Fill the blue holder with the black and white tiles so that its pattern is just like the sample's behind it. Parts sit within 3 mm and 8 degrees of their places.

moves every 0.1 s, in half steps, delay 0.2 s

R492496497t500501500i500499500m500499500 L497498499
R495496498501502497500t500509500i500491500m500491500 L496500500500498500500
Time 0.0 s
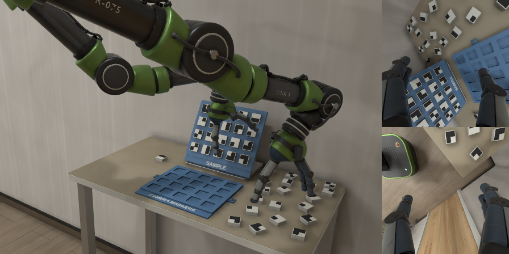C518 R558606452500600500594500535126t500425646i512574647m488574647e502519420 L540605541545588517418548469126t500575645i512426647m488426647e448547506

R497498499503504497500t500512500i500488500m500488500 L491502504498492501500
R503504501508512492500t500511500i500489500m500489500 L482510510494484500500
R508512503512520486500t500510499i500490499m500490499 L472516516490472502500
R507522506518530482500t500511500i500489500m500489500 L461524525486460504500
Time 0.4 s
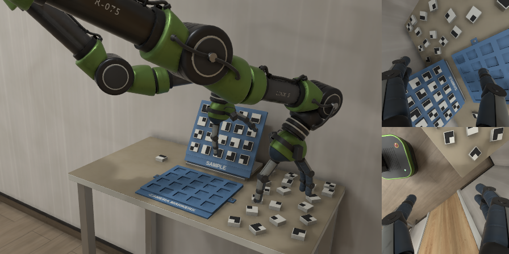C518 R558606453501600501594499534111t500435646i512563647m488563647e502520420 L539606542544588517418547467126t500575645i512426647m488426647e448547507

R500528506523538477500t500511500i500489500m500489500 L449528534483446507500
R478534500530546479500t500512500i500488500m500488500 L438530543480438508500
R451534492533550480500t500511500i500489500m500489500 L431528548478432509500
R420534484535552485500t500511500i500489500m500489500 L426524552476430510500
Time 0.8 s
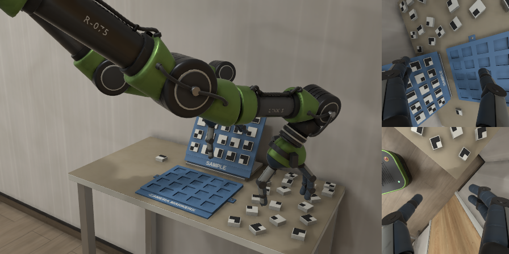C518 R560610454512599510598486516086t500447646i512551647m488551647e495533415 L533610546537591520428542445126t500575645i512426647m488426647e446548509

R389528477534550492500t500511500i500488500m500488500 L423518556475426513500
R371522471532544498500t500512500i500488500m500488500 L419512560474424515500
R366514469526536504500t500503500i500498500m500498500 L417506565472422516500
R377508471522528506500t500514497i500490498m500490498 L417500565472422516500
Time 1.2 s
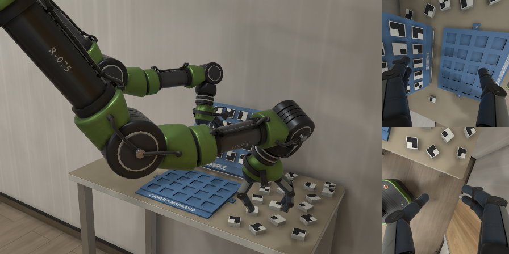C518 R547615452525594522596479484059t500461646i512538647m488538647e474556402 L521614556523595520456528415126t500575645i512426647m488426647e442549514

R397504476516520508500t500504500i500496500m500496500 L420492563472426516500
R421502481511514506500t500513497i500489498m500489498 L428488556476434514500
R444500486509510505500t500498501i500500501m500500501 L438486549479446511500
R466498490 L451486538482458510500
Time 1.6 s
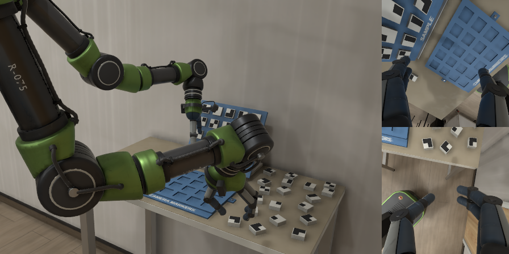C518 R527616448526592530593485466041t500471645i512530646m488530646e452568391 L507615566507599510496510401126t500575645i512426647m488426647e437548523

R482498494 L465488525487470505500
L478492514493482503500
R497500497 L489494505496490502500
L494496500
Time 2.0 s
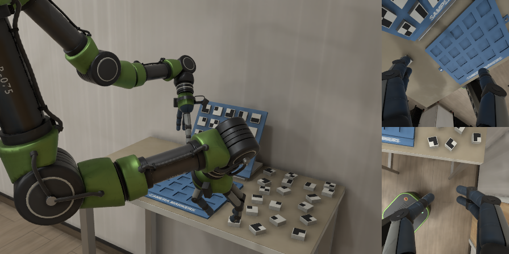C518 R522616447526591531592487462042t500470645i512529647m488529647e444570388 L499613572500600501519501402126t500575645i512426647m488426647e434547529

hold
hold
hold
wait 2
R498498496 L498496496
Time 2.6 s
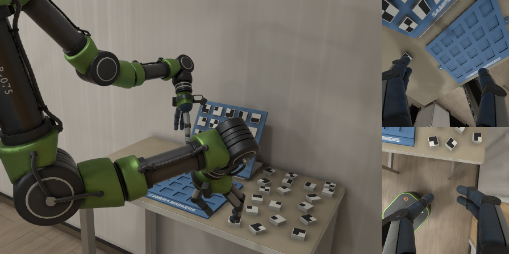C518 R521616447526591531592487462043t500469645i512530647m488530647e444570388 L498612573500600499523500403126t500575645i512426647m488426647e433547529

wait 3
L497498497
B503499503
B509497510
R499500498 B517495520
B525493529
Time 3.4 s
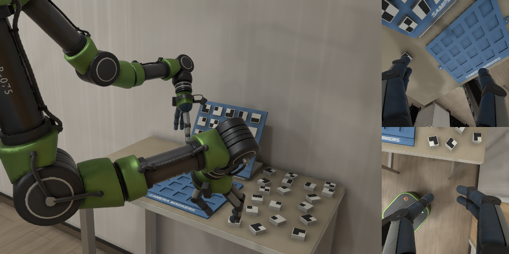C518 R522616447526591531592487462043t500469645i512530647m488530647e444570388 L497612573500600500523500403126t500575645i512426647m488426647e433547529

B533491537
B540489544
B546488551
B550487556
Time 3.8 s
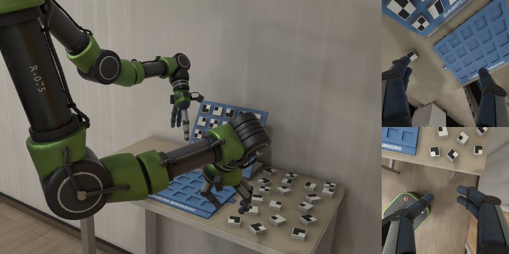C518 R529616457523591533594487469043t500469645i512530647m488530647e457570393 L495612582500600500530500405126t500575645i512426647m488426647e435547533

B554487561
B557486564
B559486566
B558486566
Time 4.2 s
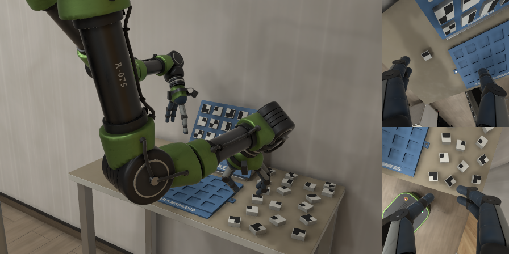C518 R543616481518591536598487484043t500469645i512530647m488530647e481570407 L491612599500600500545500411126t500575645i512426647m488426647e438547542

B557486565
B555486562
B552487558
B548488553
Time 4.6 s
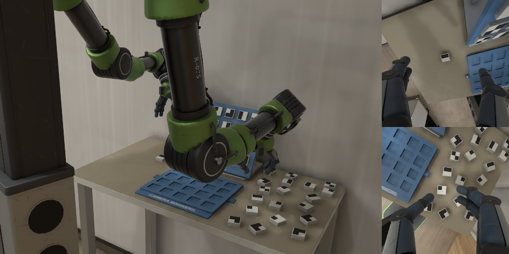C518 R554617513511591539599487503043t500469645i512530647m488530647e507570428 L481612619500600499561500421126t500575645i512426647m488426647e440547553

B542489548
B536490541
B529492533
B521494524
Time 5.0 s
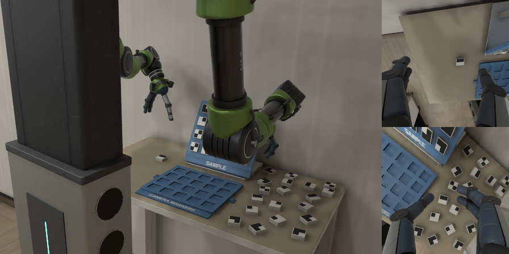C518 R559617541505592540597487518043t500469645i512530647m488530647e526570449 L470612634500600499572500431126t500575645i512426647m488426647e440547562

B513496515
hold
hold
hold
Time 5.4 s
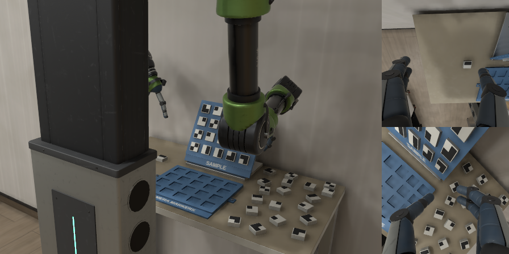C518 R560617554502592540596487526043t500469645i512530647m488530647e533570460 L464612640500600499577500436126t500575645i512426647m488426647e439548566

hold
hold
hold
hold
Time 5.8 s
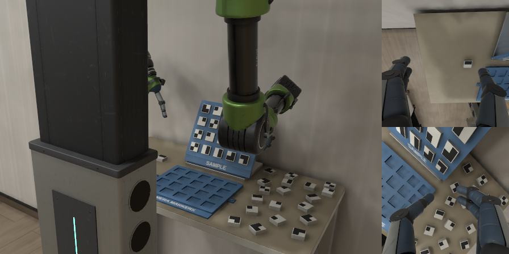C518 R559616554502591541596487526043t500469645i512530647m488530647e533570460 L463612640500600499577500437126t500575645i512426647m488426647e439547566

hold
hold
hold
R501504497 L500502496
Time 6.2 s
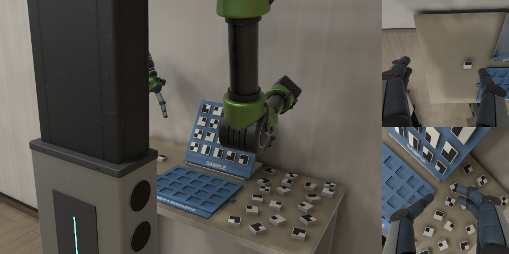C518 R560616554502591540596487526043t500469645i512530647m488530647e534570460 L464612640500600499577500437126t500575645i512426647m488426647e439547566

R502516499e502516504 L501514497e502512504
R502526499e502528504 L502526499e502524504
R499528498e502532504 L501528497e502530504
R499516498
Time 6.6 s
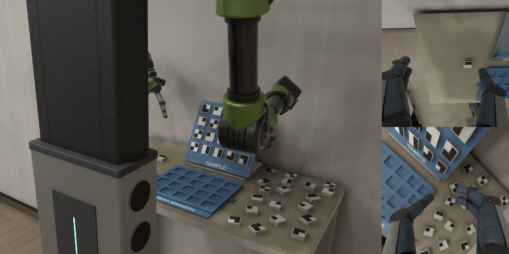C518 R560617554502591540596487526043t500469645i512530647m488530647e534570460 L464613640500600499577500437126t500575645i512426647m488426647e439547566

hold
L498498496
hold
hold
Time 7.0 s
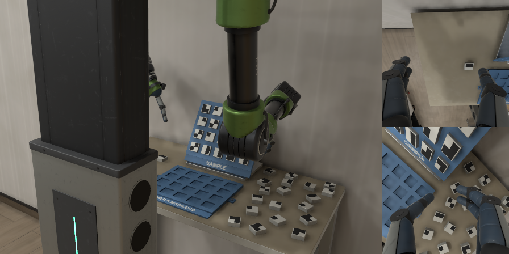C518 R560621554502591540596487526043t500469645i512530647m488530647e534574460 L464617640500600499577500437126t500575645i512426647m488426647e439552566

hold
hold
R504500494496504502500
R508504492492512506500
R516516487482524510500
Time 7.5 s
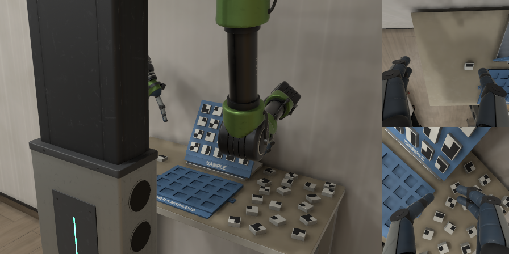C518 R560621554502591540596487526043t500469645i512530647m488530647e534574460 L464617640500600499577500437126t500575645i512426647m488426647e439552566

R525532481473536513500
R535560475461550516500
R540584472455558517500
R538594471457558511500
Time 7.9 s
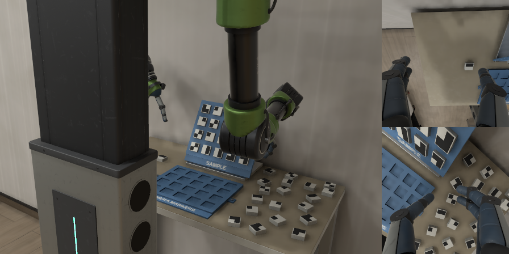C518 R562623552501595532599493515043t500469645i512530647m488530647e535574462 L464617640500600499577500437126t500575645i512426647m488426647e439552566

R531588476464550506500
R520566481475534502500
R512546486483522501500
R508524492
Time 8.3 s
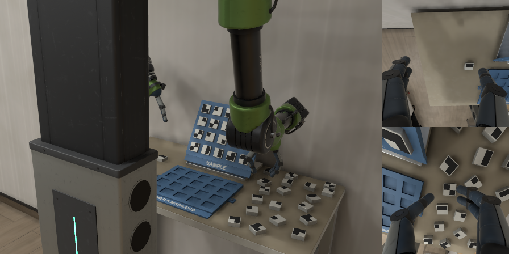C518 R568638548500600508599501484043t500469645i512530647m488530647e539572468 L464617640500600499577500437126t500575645i512426647m488426647e439552566

hold
R501502497500502500500
hold
hold
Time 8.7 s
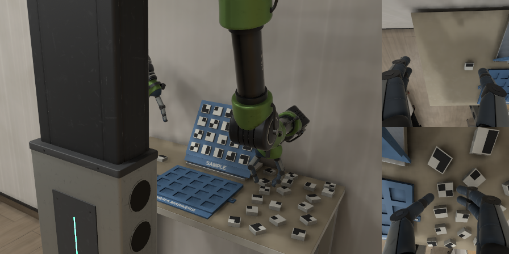C518 R570644546500600500597500474043t500469645i512530647m488530647e541571470 L464617640500600499577500437126t500575645i512426647m488426647e439552566

hold
R501514497
R501530497
R501540497
R499538498
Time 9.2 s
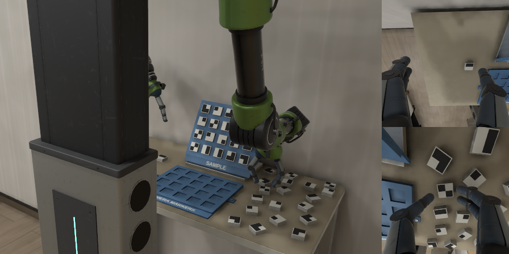C518 R570645546500600500596500474043t500469645i512530647m488530647e541571470 L464617640500600499577500437126t500575645i512426647m488426647e439552566

R499528498
R499516498
hold
R501502497
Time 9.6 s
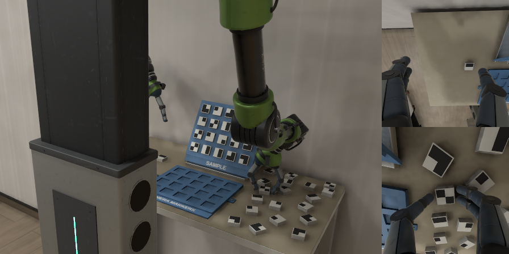C518 R570651546500600500596500474043t500469645i512530647m488530647e542570472 L464617640500600499577500437126t500575645i512426647m488426647e439552566

hold
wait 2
R499496498i500501500m500501500
R499490498
L501498497
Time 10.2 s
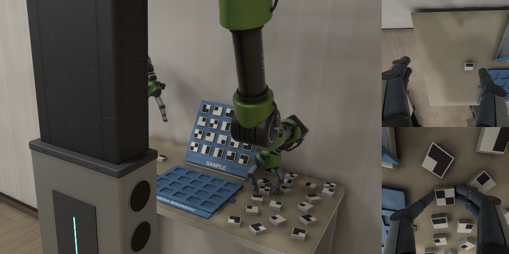C518 R570652546500600500596500474043t500469645i512529647m488529647e542570472 L464617640500600499577500437126t500575645i512426647m488426647e439552566

Rt500504500i500495500m500495500
R500498496t500505500i500496500m500496500
R500500496t500504499i500497499m500497499
Rt500503500i500497500m500497500
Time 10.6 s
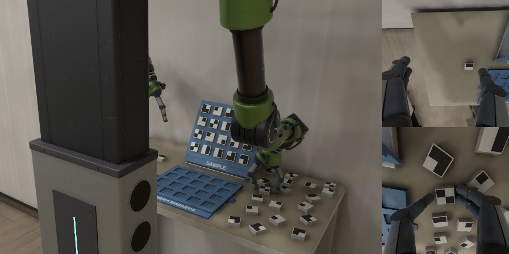C518 R570651546500600500596500474040t500471645i512528647m488528647e542570472 L464617640500600499577500437126t500575645i512426647m488426647e439552566

R499500498t500505500i500495500m500495500
hold
Rt500501500i500499500m500499500
Rt500504499i500497499m500497499
Rt500507497i500495498m500495498
Rt500508497i500494498m500493498
R501498497t500509497i500493498m500492498
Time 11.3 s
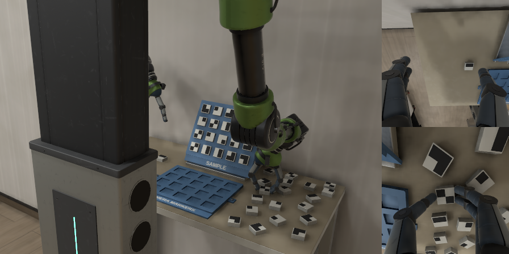C518 R570651546500600500596500474033t500475646i512525647m488525647e542570471 L464617640500600499577500437126t500575645i512426647m488426647e439552566

R501488497
R501478497t500508498
R499466498
R497456499502498499500
